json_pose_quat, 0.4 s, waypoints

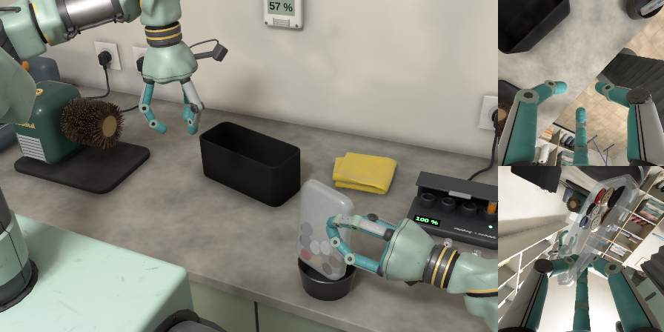R 487 -144 167, 15 99 3, -98 15 10, 0, tips 0 -9 145, 5 5 146, -5 5 146. L 558 178 254, -3 -7 -100, -34 -94 8, 50, tips 0 33 146, 28 -16 146, -28 -17 146. Camera -161 -340 725, 74 39 -55, 44 -90 -6
{"right": {"position": [0.487, -0.144, 0.167], "rotation": [0.522, -0.427, 0.548, 0.494], "gripper": 0.000, "thumb": [0.000, -0.009, 0.145], "index": [0.005, 0.005, 0.146], "middle": [-0.005, 0.005, 0.146]}, "left": {"position": [0.558, 0.178, 0.254], "rotation": [0.039, 0.984, -0.172, -0.010], "gripper": 0.050, "thumb": [0.000, 0.033, 0.146], "index": [0.028, -0.016, 0.146], "middle": [-0.028, -0.017, 0.146]}}

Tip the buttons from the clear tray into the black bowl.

{"right": {"position": [0.527, -0.151, 0.168], "rotation": [0.436, -0.317, 0.621, 0.569], "gripper": 0.032, "thumb": [0.000, 0.016, 0.128], "index": [-0.024, -0.015, 0.117], "middle": [0.024, -0.014, 0.117]}, "left": {"position": [0.556, 0.164, 0.248], "rotation": [0.098, 0.993, 0.048, -0.049], "index": [0.029, -0.017, 0.146]}}
